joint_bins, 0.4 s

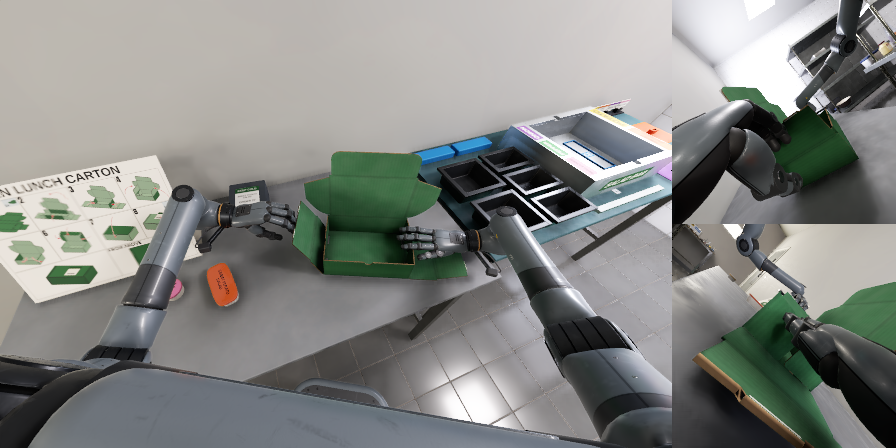R joints 30 32 -18 52 114 -87 -110, 545 -187 799, 7 60 -80, -14 80 59, 28, tips 58 103 74, 33 143 96, 6 153 101, -22 144 97. L joints 3 30 7 97 107 -83 -75, 490 205 911, 13 -66 -74, -16 73 -67, 41, tips 17 -18 123, 26 -75 125, 6 -75 124, -15 -76 121. Torso joints 698. Base. Head 8 52. Camera 122 12 1446, 61 9 -79, 14 -99 0

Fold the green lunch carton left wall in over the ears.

128 128 128 129 128 128 128 65 128 128 128 128 128 128 128 128 128 128 129 128 136 121 114 138 119 137 140 135 128 130 128 128 127 128 128 125 129 128 126 128 128 128 128 128 128 128
